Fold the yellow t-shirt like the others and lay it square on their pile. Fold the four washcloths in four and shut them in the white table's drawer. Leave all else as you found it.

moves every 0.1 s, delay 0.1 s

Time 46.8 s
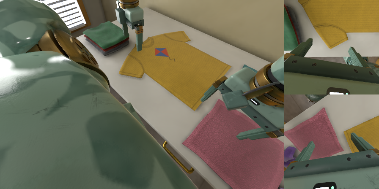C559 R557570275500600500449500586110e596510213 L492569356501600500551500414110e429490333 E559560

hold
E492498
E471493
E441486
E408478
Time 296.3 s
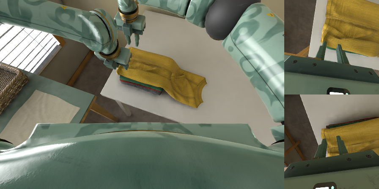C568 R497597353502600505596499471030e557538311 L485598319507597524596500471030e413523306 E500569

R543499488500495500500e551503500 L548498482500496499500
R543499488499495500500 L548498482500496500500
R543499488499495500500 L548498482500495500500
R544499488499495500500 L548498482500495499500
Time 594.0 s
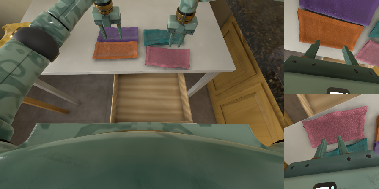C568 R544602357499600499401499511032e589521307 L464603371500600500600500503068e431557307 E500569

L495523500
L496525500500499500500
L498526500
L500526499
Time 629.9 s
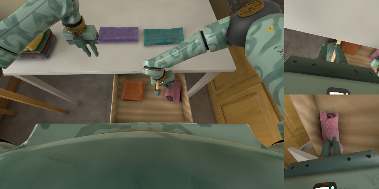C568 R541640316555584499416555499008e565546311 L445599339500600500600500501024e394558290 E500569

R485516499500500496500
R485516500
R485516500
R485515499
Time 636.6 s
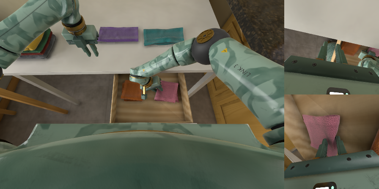C568 R529651316557582499418557498026e550557307 L445599339500600500600500501024e394558290 E500569

R478496499501500506500
R480492500500500510500
R486487500500500512500e520492504
R494482500500500512500e528488506
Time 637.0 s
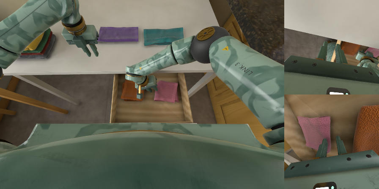C568 R521648316545589500411545498026e552555308 L445600339500600500600500501024e395558290 E500569

R500479499500500512500e530483507
R502478499500500510500e530483506
R504477500500500509500
R505477500500500509500
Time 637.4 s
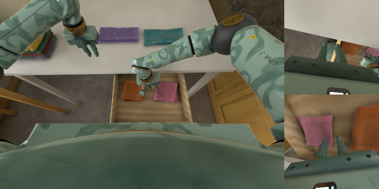C568 R521639316531595501405531498026e565549310 L445600339500600500600500501024e395558290 E500569

R505478500499500509500
R506478499499500508500
R506478499500501508500
R508479500500501508500
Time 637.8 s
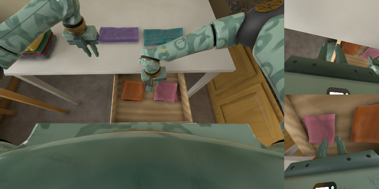C568 R523630316518598500402518498026e577542310 L445600339500600500600500501024e395558290 E500569

R509479501500500507500
R511480502500500507500
R512481503500500507500
R513482503499500506500
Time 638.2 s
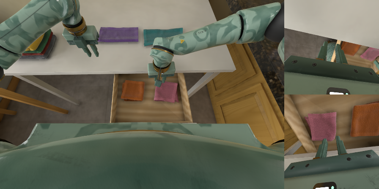C568 R528621317507600501400507498026e589538307 L445600339500600500600500501024e395558290 E500569

R513483504500500506500
R511486503500500505500
R508491502500500503500
R504495501
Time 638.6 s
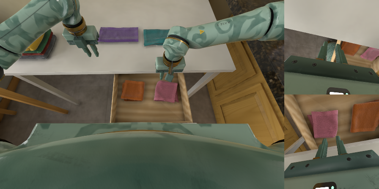C568 R532616319500600501400500498026e598535304 L445600339500600500600500501024e394558290 E500569

hold
hold
hold
R501500499500500500520 L507500495500500500522
R502500499501500500500 L515501490
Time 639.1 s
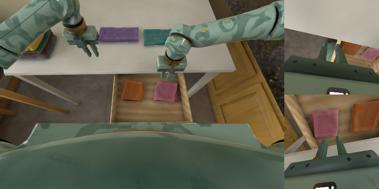C568 R533615319500600500400500498028e599534304 L446600339500600500600500502026e395558290 E500569

R504501498502500500500 L522502485501500500500
R505502498503500500500 L527503482502500500500
R505503497503500500500 L529506481502500500500e511509504
R505504497503500500500 L529509481502500500500
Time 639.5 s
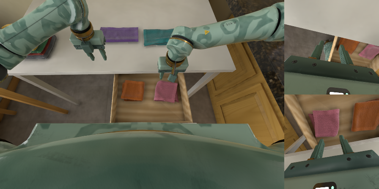C568 R534616318500600504400500498046e601535303 L456602332500600502600500501046e398560292 E500569

R505506497503500500500 L528511482502500500500
R505507496503500500500 L528513482502500500500
R505507496503500500500 L528514483502500499500
R505508496503500500500 L528516484503500499500
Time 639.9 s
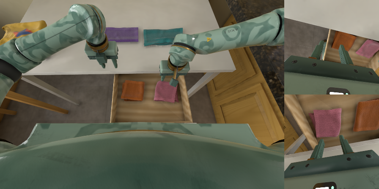C568 R537619317500600508400500498046e602536302 L467607325499600505600501501046e404565294 E500569

R506510496504500500500 L527518485504500500500
R506511497504500500500 L525520485505500500500e518521498
R505512496504500500500 L523521487505500499500
R505514495504500500500 L522524488505500499500
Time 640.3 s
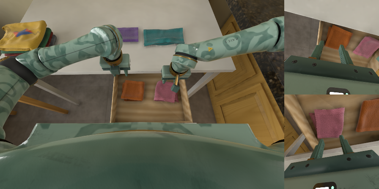C568 R539623316500599513400500498046e604539301 L479616319499599511600500501046e411573293 E500569

R504517496504500500500 L520527490505500500500
R504519497504500500500 L516529492505500500500
R502522498503500500500 L511532495505500500500
R501525500502500500500 L506534497
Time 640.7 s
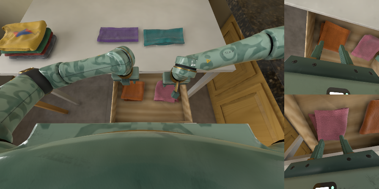C568 R541631314500598519400501498046e604544300 L486628315499598518600500501046e417582289 E500569

R500528501 L503535499
R500530502 L502535501
R500532502 L501535502
R500532502 L501533502
